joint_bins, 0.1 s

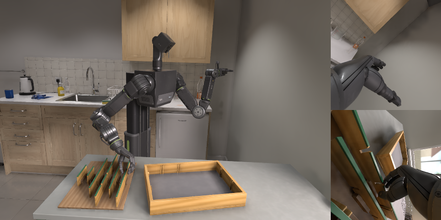R joints -45 24 54 114 72 -57 -83, 248 -544 55, 26 -46 -85, 82 56 -6, 17, tips 13 24 105, 18 54 105, 3 54 105, -10 55 102, -23 56 91. L joints 39 -4 21 138 118 72 -92, 399 476 482, 77 63 3, 63 -77 0, 81, tips 13 10 103, 18 -89 104, 3 -90 105, -11 -90 102, -24 -88 86. Torso joints 800. Base. Camera 857 -1222 578, -50 83 -24, 85 52 3

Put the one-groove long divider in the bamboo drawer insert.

129 128 127 126 128 129 127 54 128 128 128 128 128 128 128 128 128 128 128 128 128 128 128 128 128 128 128 128 128 128 255 128 128 128 128 128 128 128 128 128 128 128 128 128 128 128 128 128 128 128
